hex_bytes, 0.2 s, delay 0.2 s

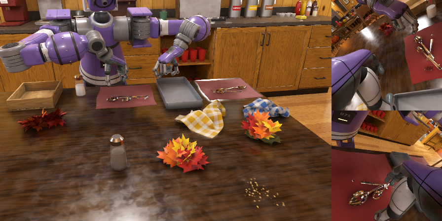R -225 394 1109, 0 100 0, 59 0 81, 70, tips 15 4 124, 24 89 125, 7 89 125, -10 40 66. L 3 367 1083, 1 100 0, 86 0 51, 32, tips 16 -14 109, 16 -79 109, 7 -44 74, -10 -40 66. Base. Camera 1258, 0 44 90, 100 0 0

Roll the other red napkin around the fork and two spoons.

7E77BC7F880080B98644A80080080080080080080080080080080080085F7E181E7F97FD7D8A9E800800800800800800800800800800800800800800800
